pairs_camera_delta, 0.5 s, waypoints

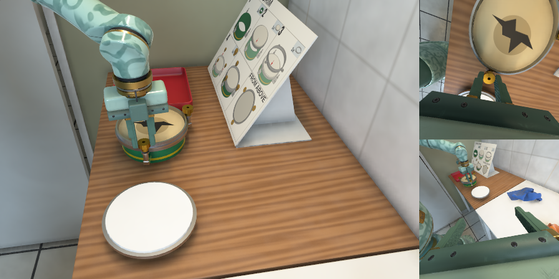R -211 204 109, 36 -13 92, 93 13 -34, 110. L -137 1 683, 1 78 62, 97 -17 20, 24. Base. Camera 504, 0 -79 -62

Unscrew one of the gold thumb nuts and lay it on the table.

R: position x=+0 y=+0 z=+0 | L: position x=+0 y=-6 z=-6 rotation rx=-0.2 ry=-25.7 rz=-20.7 grip=-9 | base forward=+0 left=+0 turn_left=+0.0
